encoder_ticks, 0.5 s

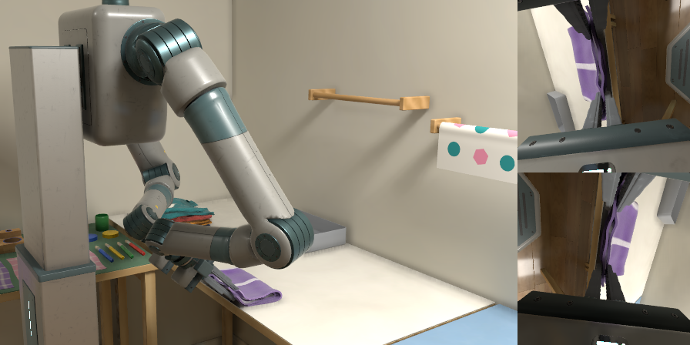R joints 23 33 -115 123 -35 -100 18, 281 -133 35, 72 0 -70, 70 0 72, 10. L joints 32 10 -124 114 -19 -112 28, 282 4 35, 72 0 -70, -70 0 -72, 9. Torso joints 878. Base. Camera -432 -1321 631, 54 82 -20, 83 -55 1
2310,2418,741,3442,1654,905,2256,10,2407,2161,640,3341,1832,771,2362,9,878,0,0,2048

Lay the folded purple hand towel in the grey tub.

2362,2439,788,3543,1764,886,2193,5,2453,2183,708,3438,1917,757,2308,5,878,0,0,2048
